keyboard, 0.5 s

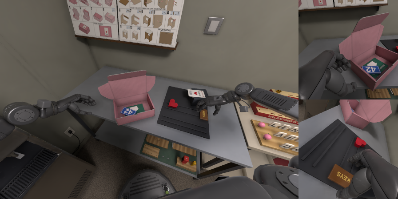R 373 520 380, 0 100 0, -95 0 32, 84, tips 15 -2 125, 21 95 127, 4 99 126, -12 96 122, -26 83 111. L -297 409 320, 58 81 12, -4 17 -98, 41, tips 15 -19 124, 21 -75 125, 4 -75 125, -13 -75 121, -28 -77 109. Base. Head -12 44. Camera 1381, 1 73 68, 100 -1 0

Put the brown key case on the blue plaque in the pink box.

R> d1 f17 w5 q1 x6 thumb 0 5 0 index 0 5 0 middle 0 -7 0 ring 0 -8 0 little 0 4 0
